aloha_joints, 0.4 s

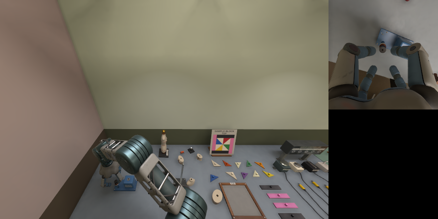R joints -46 -20 43 84 0 53 173, 360 538 145, 0 1 -100, -28 -96 -1, 55, tips 0 -37 158, 37 0 158, 0 37 158, -37 0 158. Torso joints 573. Base. Camera 29 175 869, 85 11 -51, 13 -99 0
[-0.804, -0.348, 0.753, 1.466, -0.006, 0.918, 3.013, 0.34, 0.000, -0.037, 0.158, 0.037, 0.000, 0.158, 0.000, 0.037, 0.158, -0.037, 0.000, 0.158, 0.573, 0.000, 0.000, 0.000]

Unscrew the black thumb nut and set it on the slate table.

[-1.337, 0.372, 0.755, 1.459, 0.003, 0.922, 3.013, 0.34, 0.000, -0.037, 0.158, 0.037, 0.000, 0.157, 0.000, 0.037, 0.158, -0.036, 0.000, 0.157, 0.573, 0.000, 0.000, 0.000]
